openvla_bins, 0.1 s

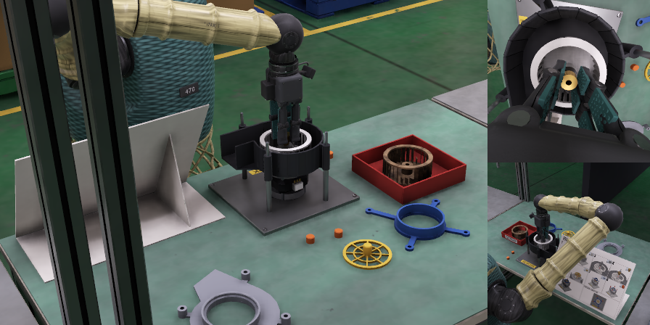R 93 -67 1806, 5 87 49, 37 44 -82, 21. Base. Camera 987, -4 -87 -49

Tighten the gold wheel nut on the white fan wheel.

128 128 127 130 163 149 25 128 128 128
